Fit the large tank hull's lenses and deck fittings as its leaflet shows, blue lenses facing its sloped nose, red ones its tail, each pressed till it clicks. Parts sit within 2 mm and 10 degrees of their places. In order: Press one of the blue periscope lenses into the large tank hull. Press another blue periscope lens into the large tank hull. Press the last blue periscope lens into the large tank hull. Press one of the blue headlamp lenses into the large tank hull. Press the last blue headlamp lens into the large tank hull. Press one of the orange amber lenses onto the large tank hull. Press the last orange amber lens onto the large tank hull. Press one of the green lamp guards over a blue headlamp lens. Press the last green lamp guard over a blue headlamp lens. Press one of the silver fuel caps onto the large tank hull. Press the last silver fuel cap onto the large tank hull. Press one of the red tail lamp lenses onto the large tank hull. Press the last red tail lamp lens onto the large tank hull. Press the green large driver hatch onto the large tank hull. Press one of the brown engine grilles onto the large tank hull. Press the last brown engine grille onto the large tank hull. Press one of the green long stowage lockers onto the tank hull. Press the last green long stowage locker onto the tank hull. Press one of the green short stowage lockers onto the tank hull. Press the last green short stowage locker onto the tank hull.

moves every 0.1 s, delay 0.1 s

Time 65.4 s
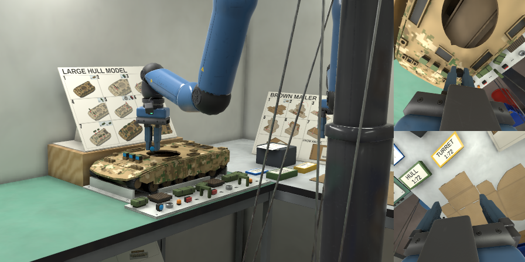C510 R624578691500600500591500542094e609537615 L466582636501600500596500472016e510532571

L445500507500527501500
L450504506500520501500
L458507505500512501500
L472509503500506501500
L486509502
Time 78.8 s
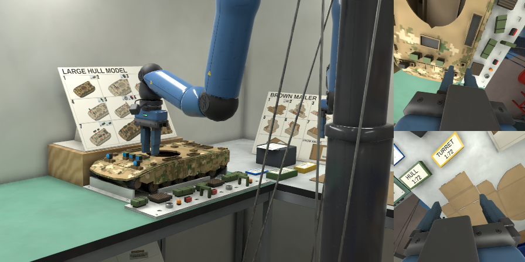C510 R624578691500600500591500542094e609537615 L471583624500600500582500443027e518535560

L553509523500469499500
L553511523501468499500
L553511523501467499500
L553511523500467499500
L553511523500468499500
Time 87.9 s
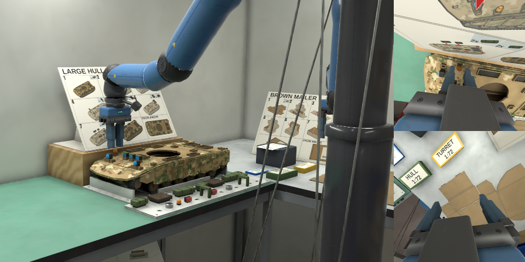C510 R624578691500600500591500542094e609537615 L438583651500600500567500575023e490517590

L534494463500500500497
L539501458500500500497
L540506457
L540508456
L540509457
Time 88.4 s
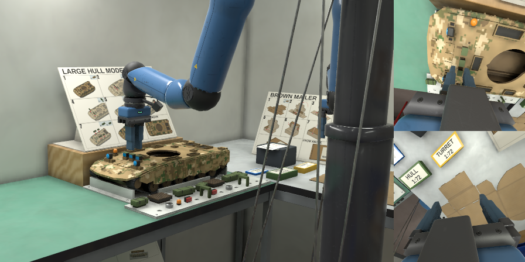C510 R624578691500600500591500542094e609537615 L457582631499600501567500575020e506530572

L540510457
L540512457
L539514458
L538517458
L536520461
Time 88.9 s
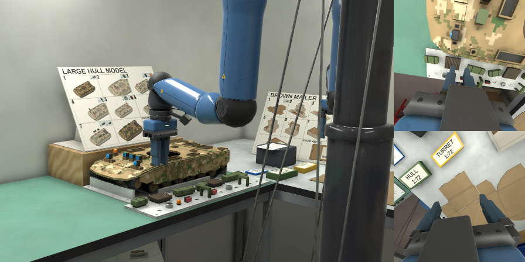C510 R624578691500600500591500542094e609537615 L478589608499600501567500575020e526537547

L530525467
L523527475
L514523485
L506517494
L501509499
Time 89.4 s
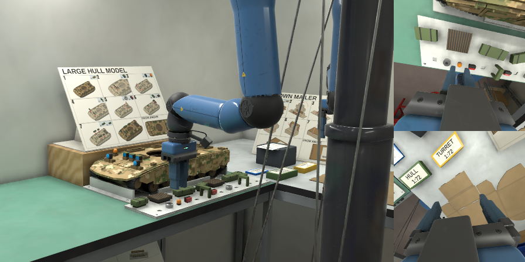C510 R624578691500600500591500542094e609537615 L491602594500600500567500575020e539534530

hold
hold
hold
hold
L501510500
L501520500
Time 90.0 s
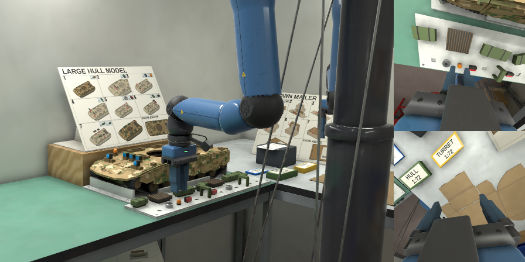C510 R624578691500600500591500542094e609537615 L491604594500600501567500575020e539534530

L501519500
L500514501
L500509500
L500505500500500500479
hold
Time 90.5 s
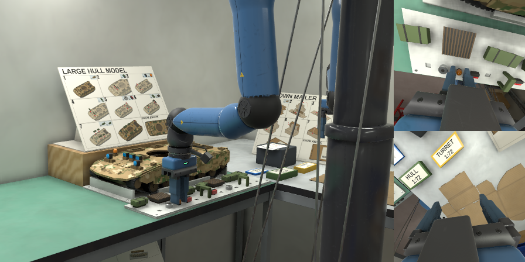C510 R624578691500600500591500542094e609537615 L492612594500600500567500575020e539535531

hold
hold
L500497500
L499486502
L496474506
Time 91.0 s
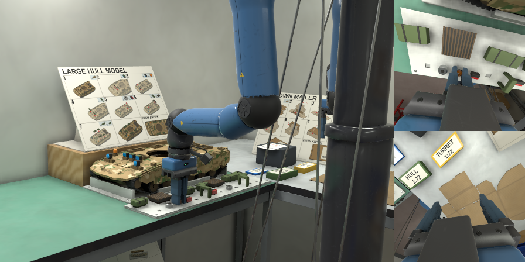C510 R624578691500600500591500542094e609537615 L492611594500600500567500575012e539535531

L487466517
L478462530
L472464538
L470469541
L471473540
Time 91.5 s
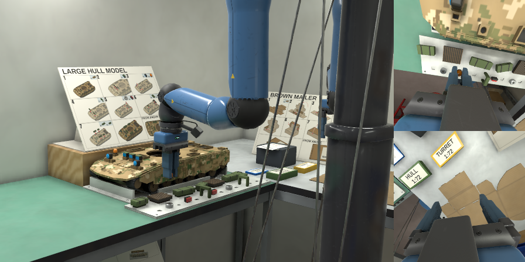C510 R624578691500600500591500542094e609537615 L483594606500600501567500575012e531536542

L475479535
L483489524
L490498514
L495501506
L498500502
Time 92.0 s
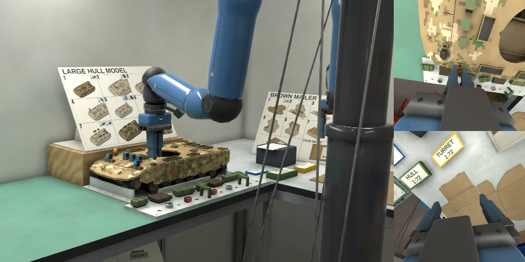C510 R624578691500600500591500542094e609537615 L471585622500600500567500575012e518535559

hold
hold
L500503500
L500506500
L500508499
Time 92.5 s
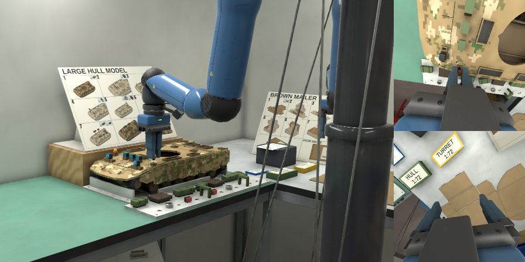C510 R624578691500600500591500542094e609537615 L471587623500600500567500575012e518535559

L500509499
L500510500
L501512500
L501510499
hold
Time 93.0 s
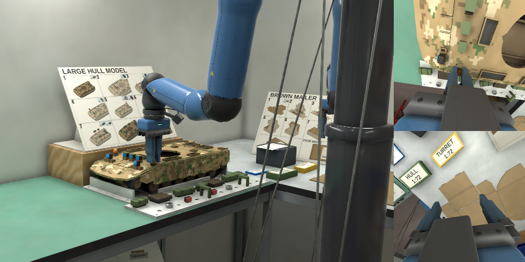C510 R625578691500600500591500542094e609536615 L470589623499600501566500575012e518535559

hold
hold
L501507499
L501504499
L501502499
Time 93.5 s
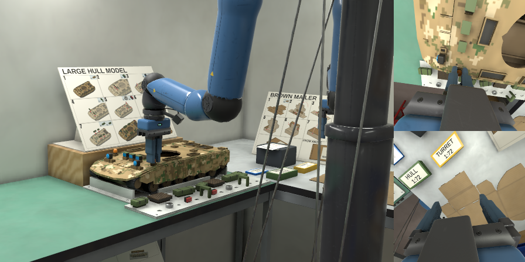C510 R624578691500600500591500542094e609537614 L470589623499600501567500575012e518535558

L501499500
hold
L501498500
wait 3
L501500500
L501501499500500500511
hold
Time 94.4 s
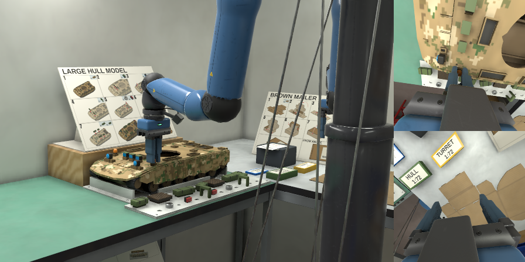C510 R624578691500600500591500542094e609537615 L470589623500600500567500575012e518535558

hold
hold
L500501500
hold
hold
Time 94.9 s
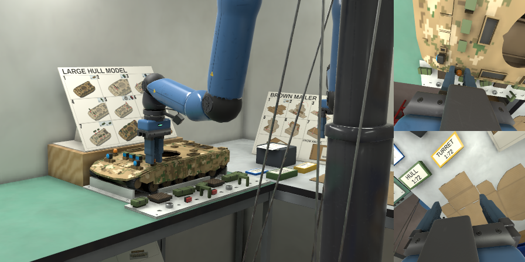C510 R624578691500600500591500542094e609537615 L471590622500600500567500575023e519535558

hold
L500489500
L502480500
L514485497
L529496494
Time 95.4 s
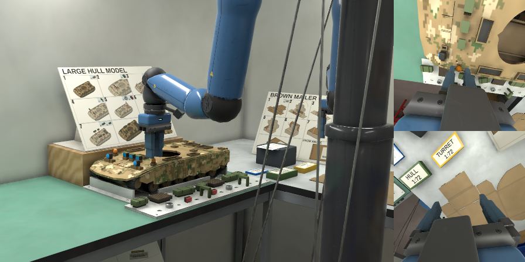C510 R624578691500600500591500542094e609537615 L472585623499600501567500575023e518535558

L542507492
L550514490
L552518489
L550521490500500499500
L544523492
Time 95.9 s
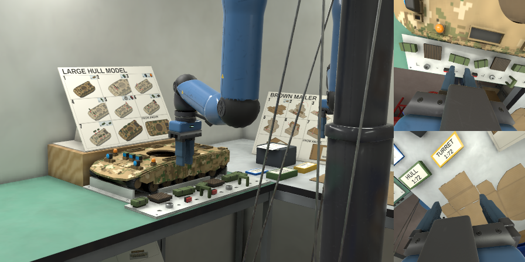C510 R624578691500600500591500542094e609537615 L500592617499600500567501575023e529536543

L535523493
L522519496
L511514498
L504508500
L501503500
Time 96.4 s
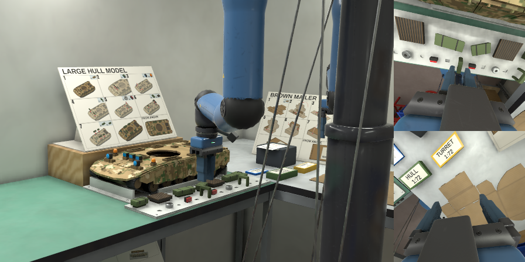C510 R624578691500600500591500542094e609537615 L511601615500600500566500575023e529536537

hold
hold
L500507500
L501514500
L501513500
L500510500
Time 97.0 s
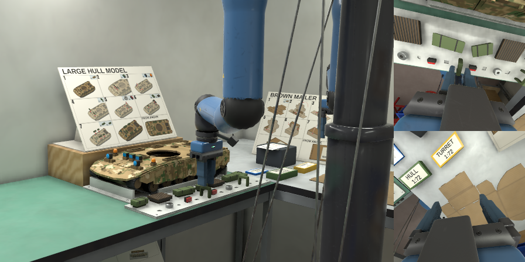C510 R624578691500600500591500542094e609537615 L511604615500600500567500575023e529536538

L500506500
L500503500500500500477
hold
hold
hold
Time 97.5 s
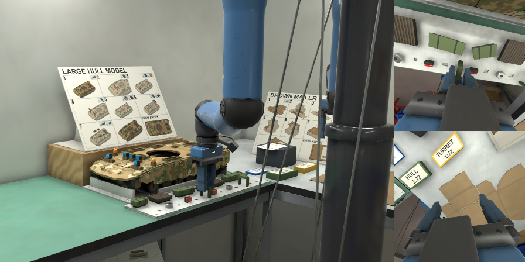C510 R624578691500600500591500542094e609537615 L511608615500600500567500575022e529536538

hold
hold
L500497500
L499486500
L496473501
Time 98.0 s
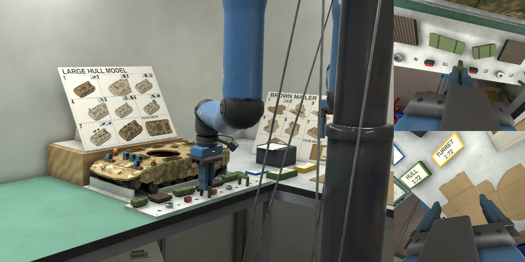C510 R624578691500600500591500542094e609537615 L511605615500600500567500575011e529536538

L486461505
L473455509
L461460513
L453469516
L447476518
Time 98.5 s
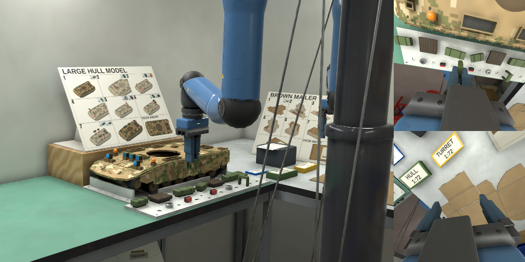C510 R624578691500600500591500542094e609537615 L497585619501600500567499575011e528537544

L444482519
L443486519
L443489519
L442491519
L442492519
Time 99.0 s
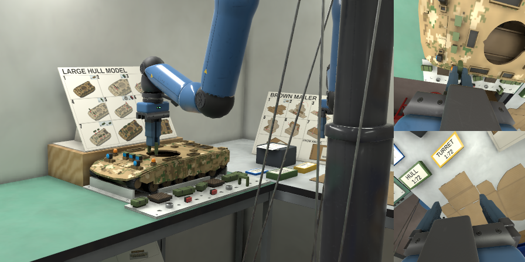C510 R624578691500600500591500542094e609537615 L463577631501600500567500575011e510532569

L442495519
L444498519
L452505516
L463512512
L480516507
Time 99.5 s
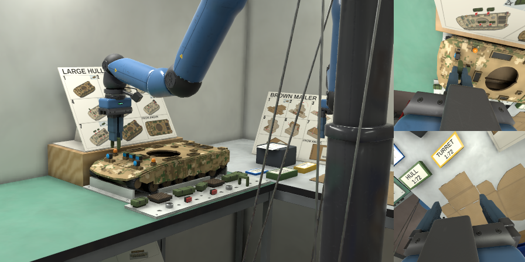C510 R624578691500600500591500542094e609537615 L435578640501600499567500575011e491521583

L494515502
L500510500
hold
hold
hold
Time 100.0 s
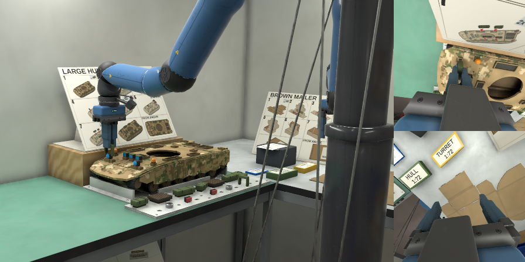C510 R624578691500600500591500542094e609537615 L434582641500600500567500575011e490520584

L500504499
L500507499
L500508500
L500508500
L501510500
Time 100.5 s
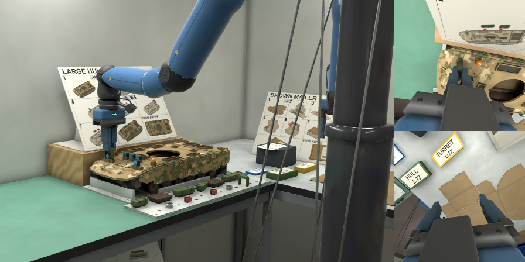C510 R624578691500600500591500542094e609537615 L434586641500600500567500575011e490520584

L500514500
L499511500
L499511500
hold
hold
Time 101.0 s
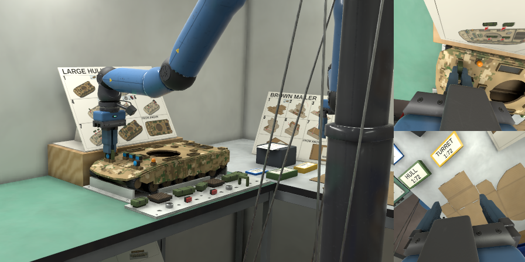C510 R625578691500600500591500542094e609536614 L434587641500600500567500575011e489519585

L500508500
L500505500
L500502500
L500499500
hold
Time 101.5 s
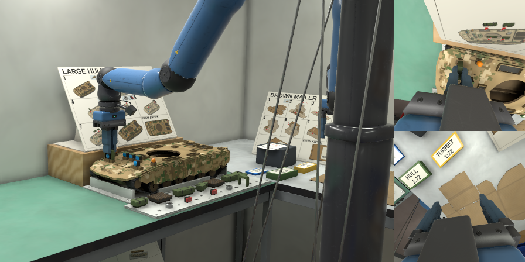C510 R624578691500600500591500542094e609537615 L434587641501600500567500575011e490520584

L500498500
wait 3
L500500500
L500501500500500501511
L500502500
hold
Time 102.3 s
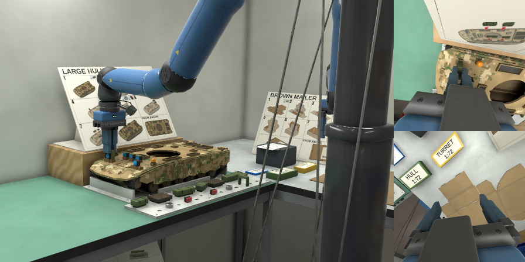C510 R624578691500600500591500542094e609537615 L434587641500600500567500575011e490520584

L500502500500500500500
hold
hold
hold
hold
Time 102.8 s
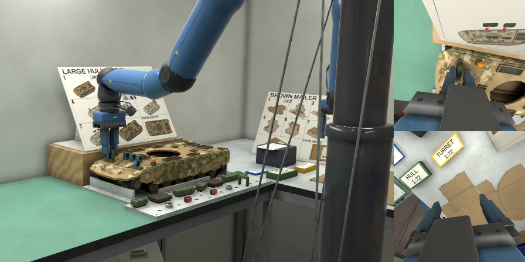C510 R624578691500600500591500542094e609537615 L434587641500600500567500575022e490520584

hold
L500489500
L504479500
L519480502
L536487503
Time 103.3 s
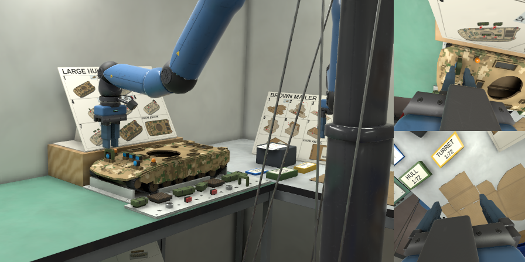C510 R624578691500600500591500542094e609537615 L436581641500600500566500575022e491521584

L549495504
L556501505
L558505505
L557508505
L556509505
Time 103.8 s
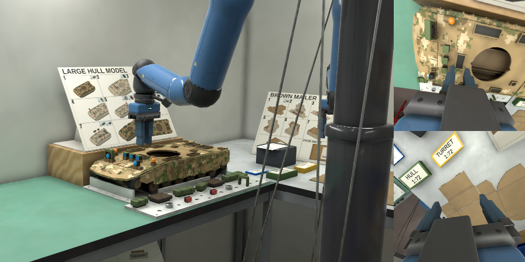C510 R624578691500600500591500542094e609537615 L467581644499600500567500575022e509530576

L556510505
L557510505
L557510505
L556510505
L556510505
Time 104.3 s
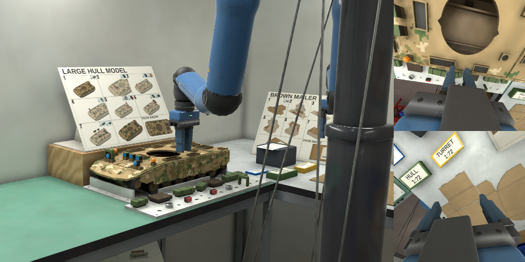C510 R624578691500600500591500542094e609537615 L496586646499600500567500575022e519533571

L556511505
L556512505
L556513505
L554515505
L548516505
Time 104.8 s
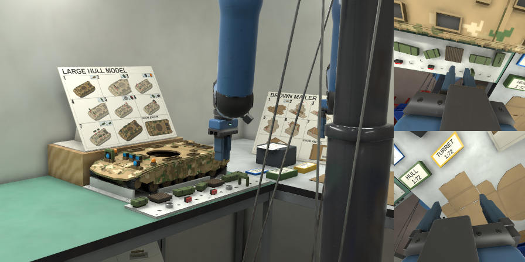C510 R624578691500600500591500542094e609537615 L527593649499600500567501575022e526534569

L539517504
L525516503
L512514502
L504508501
hold
